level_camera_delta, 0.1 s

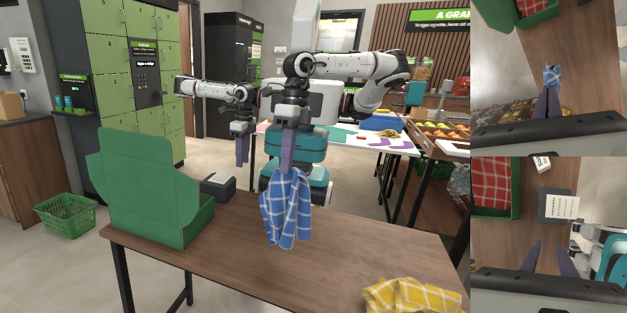R 36 375 905, 0 100 0, 46 0 89, 40. L 139 271 613, -6 99 -14, 53 15 83, 3. Base. Camera 558, 1 36 93, 100 -2 0

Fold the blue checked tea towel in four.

R500500500 L492508482498487503502 B500500500
